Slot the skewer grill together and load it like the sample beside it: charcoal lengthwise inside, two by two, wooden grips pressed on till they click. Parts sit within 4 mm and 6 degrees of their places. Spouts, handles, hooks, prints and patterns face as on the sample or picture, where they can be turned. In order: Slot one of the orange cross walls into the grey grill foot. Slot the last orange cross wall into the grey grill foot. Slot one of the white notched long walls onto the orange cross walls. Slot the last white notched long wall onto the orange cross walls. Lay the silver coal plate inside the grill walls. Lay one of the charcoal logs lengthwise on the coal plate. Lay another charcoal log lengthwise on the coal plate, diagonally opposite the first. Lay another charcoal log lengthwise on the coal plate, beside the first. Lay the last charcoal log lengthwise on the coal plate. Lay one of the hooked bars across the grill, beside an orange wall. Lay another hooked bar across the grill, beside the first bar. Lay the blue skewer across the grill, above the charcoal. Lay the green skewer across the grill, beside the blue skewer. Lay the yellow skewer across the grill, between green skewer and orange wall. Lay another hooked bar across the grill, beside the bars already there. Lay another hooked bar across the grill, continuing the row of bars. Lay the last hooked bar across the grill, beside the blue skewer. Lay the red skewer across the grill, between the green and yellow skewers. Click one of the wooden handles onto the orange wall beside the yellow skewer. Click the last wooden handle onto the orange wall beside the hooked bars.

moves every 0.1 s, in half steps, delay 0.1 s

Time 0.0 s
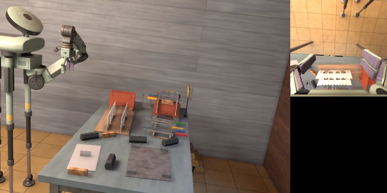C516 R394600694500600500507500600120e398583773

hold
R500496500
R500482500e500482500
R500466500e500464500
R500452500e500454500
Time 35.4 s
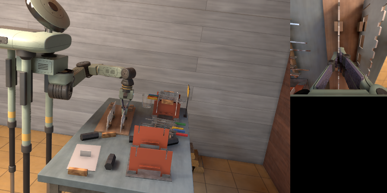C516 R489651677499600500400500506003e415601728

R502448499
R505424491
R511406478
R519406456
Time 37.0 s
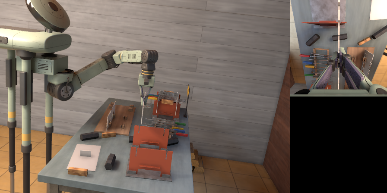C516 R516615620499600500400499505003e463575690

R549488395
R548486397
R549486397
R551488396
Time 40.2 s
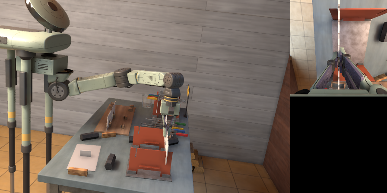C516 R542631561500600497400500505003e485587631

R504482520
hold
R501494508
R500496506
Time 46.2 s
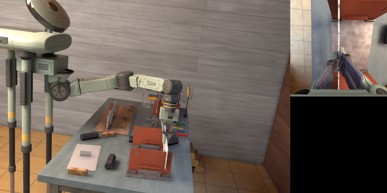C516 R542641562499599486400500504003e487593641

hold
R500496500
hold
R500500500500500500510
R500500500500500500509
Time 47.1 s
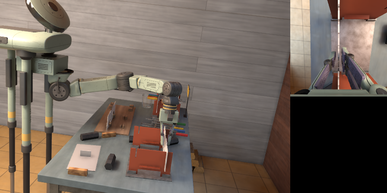C516 R542643562499599486400500504016e487594641

R500472500
R500454500
R496440506
R480438531
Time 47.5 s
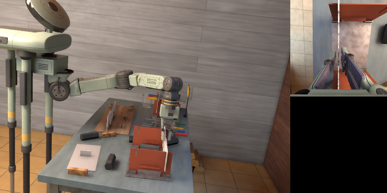C516 R542636563499599486400500504015e487592640

R463446560502500499516
R450468585503500501500
R441488594503500501500
R437500602504500500500
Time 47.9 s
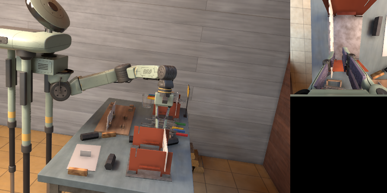C516 R534626576500599487400500504025e484585653

R435502601505500502500
R435504601
R436504600503502503500
R438504600505502502500
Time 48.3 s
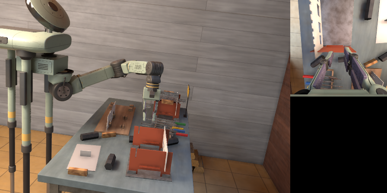C516 R520627597500599490400501504031e476583676

R438504600
R437504600503500503500
R436502599503500503500
R437502600505500502500
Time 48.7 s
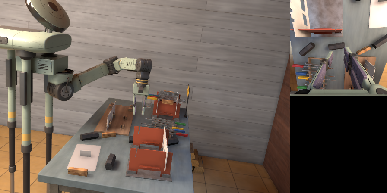C516 R507627617500600492400500505031e463584696

R435502603
R436504600504502500500
R437504600
R436502600505500502500
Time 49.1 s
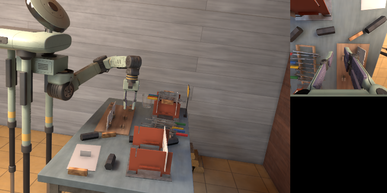C516 R494627639501600495400501506031e445586712

R437502600e397514549
R438504598503502503500e380492539
R438504598504502500500e374490530
R439508597504500500500e372486518
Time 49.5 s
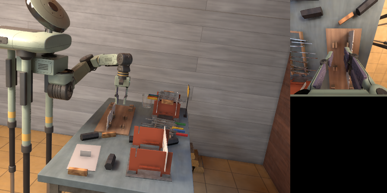C516 R481628659500600497400500506031e423589723

R442514592e380502513
R454528570503500501500e415518508
R470540549e447534508
R486540525e474526506
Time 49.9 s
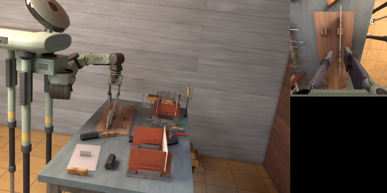C516 R470632676501600499400501506031e398590727

R495530509e493516503
R500516500
hold
hold
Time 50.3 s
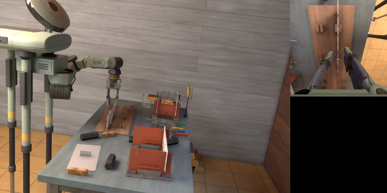C516 R469638678500600500400500506031e395594728

hold
R503516501501500502489
R503532501
R503550501500500500500
R502556499
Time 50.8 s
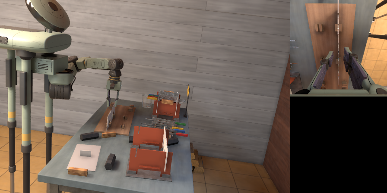C516 R469641679499600500400499506027e396595728

R500546500
R500530500500500500480
R500518500
R500510500
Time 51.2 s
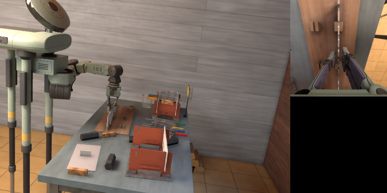C516 R469650679500600500400500506017e395600729

hold
hold
R500490500
R500480500
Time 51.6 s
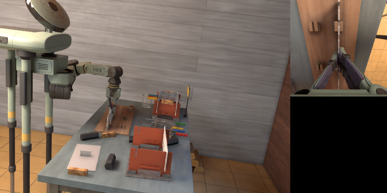C516 R470652679500600500400500506003e395601729

R500464500
R500452496
R509438475
R519434450
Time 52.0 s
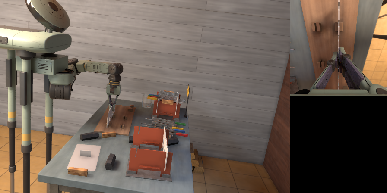C516 R469645678500600500400500506003e396598729

R526446425
R531460410
R535468402
R535472402
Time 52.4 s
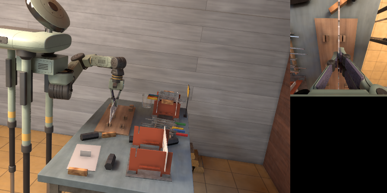C516 R475634664499600500400499506003e410587725

R536474400499500498500
R535474398e605480454
R536474400e605488450
R536474400e606496443
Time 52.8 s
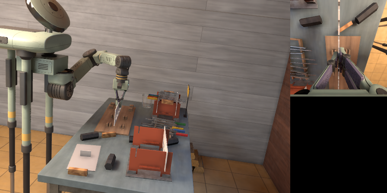C516 R482629643500600500400500506003e431579716

R534474401e602498436
R533474399e590490428
R536474400499498498500e585494421
R535474402e582504418
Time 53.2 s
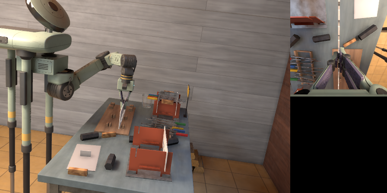C516 R489624622499600500400499506003e452577703

R535474402
R536474400
R536472400
R535472398
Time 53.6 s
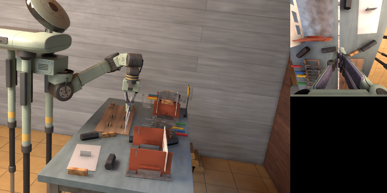C516 R497619601499600500400499505003e468576684

R536472400
R536474400
R535480402
R531490410
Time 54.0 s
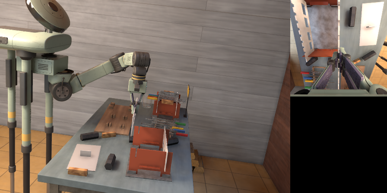C516 R504614579499600500400499505003e476572662

R525508432
R518524454
R510530481
R503524497
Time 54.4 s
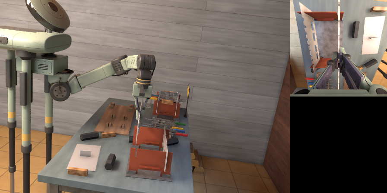C516 R509616564500600500400500505003e479574647

R501510502
hold
R501496502
hold
hold
